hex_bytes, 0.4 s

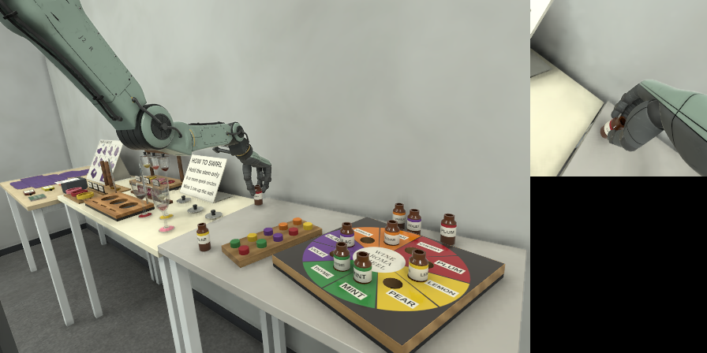R -57 319 1077, 0 100 0, 64 0 77, 25, tips 20 32 149, 31 75 150, 8 77 150, -13 49 73. Base. Camera 384, -2 24 97, 100 8 0

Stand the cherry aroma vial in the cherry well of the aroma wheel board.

7FD805499800800800E8F8048197FB7FB7EF7FE80080080080080E7DA800800800
